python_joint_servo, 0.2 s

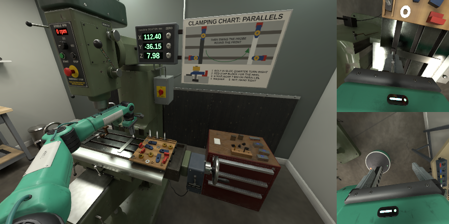R joints 162 71 -124 110 -57 115 -140, 393 -423 380, 0 0 -100, 0 -100 0, 110. L joints 77 67 -73 62 82 -85 98, 636 671 52, 11 3 -99, -96 -24 -11, 8. Torso joints 677. Base. Head 32 24. Camera 133 50 552, 77 48 -41, 53 -85 0
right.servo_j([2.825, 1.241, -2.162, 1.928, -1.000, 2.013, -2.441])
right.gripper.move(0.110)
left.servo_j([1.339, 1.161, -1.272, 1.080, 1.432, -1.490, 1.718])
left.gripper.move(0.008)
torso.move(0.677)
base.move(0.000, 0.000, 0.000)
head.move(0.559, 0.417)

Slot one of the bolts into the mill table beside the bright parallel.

right.servo_j([2.823, 1.239, -2.163, 1.927, -0.999, 2.012, -2.441])
left.servo_j([1.333, 1.160, -1.272, 1.079, 1.433, -1.484, 1.718])
left.gripper.move(0.000)
